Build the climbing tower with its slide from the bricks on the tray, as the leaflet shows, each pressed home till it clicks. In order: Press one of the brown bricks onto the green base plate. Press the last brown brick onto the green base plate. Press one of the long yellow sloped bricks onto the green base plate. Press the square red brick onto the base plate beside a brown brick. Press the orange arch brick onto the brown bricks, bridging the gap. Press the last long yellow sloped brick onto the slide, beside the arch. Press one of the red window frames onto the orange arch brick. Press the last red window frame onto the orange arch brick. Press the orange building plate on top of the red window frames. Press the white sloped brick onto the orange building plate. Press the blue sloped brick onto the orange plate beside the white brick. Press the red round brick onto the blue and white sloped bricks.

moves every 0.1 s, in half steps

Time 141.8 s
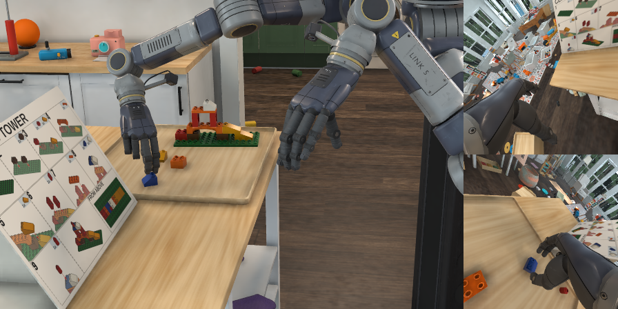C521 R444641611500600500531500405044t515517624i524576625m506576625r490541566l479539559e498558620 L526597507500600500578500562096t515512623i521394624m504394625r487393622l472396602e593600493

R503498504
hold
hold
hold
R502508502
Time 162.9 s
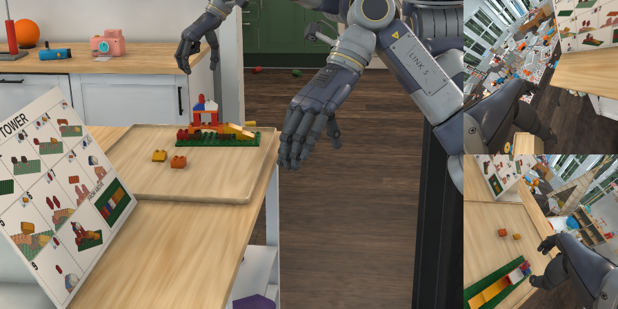C521 R472602680500600500409500458056t514512624i523582626m506582625r490541562l479539557e502535622 L526597507500600500578500562096t515512623i521394624m504394625r487393622l472396602e592600493

Rr500500502l500500502
Rr500500502l500500502
Rr500500502
hold
Rr500499501
R500500500
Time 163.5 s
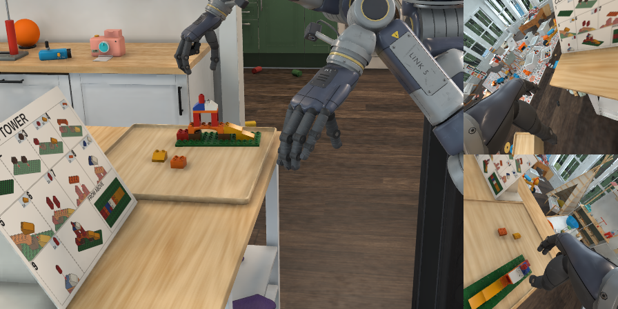C521 R472602680500600500409500458056t514512624i523582626m506582625r490540566l479539559e502535622 L526596507500600500578500562096t515512623i521394624m504394625r487393622l472396602e592600493

R500502500
hold
hold
hold
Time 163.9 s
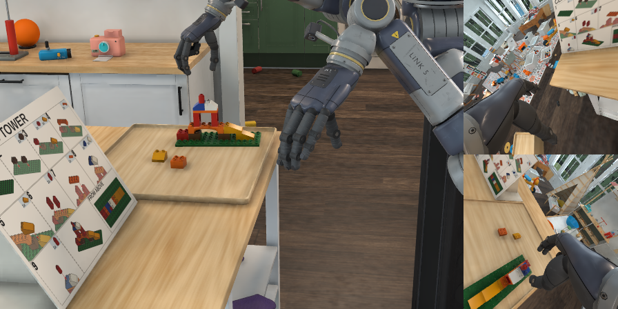C521 R472602680500600500409500458056t514512624i523582626m506582625r490540566l479539559e502536622 L526597507500600500578500562096t515512623i521394624m504394625r487393622l472396602e592600493

hold
hold
hold
hold
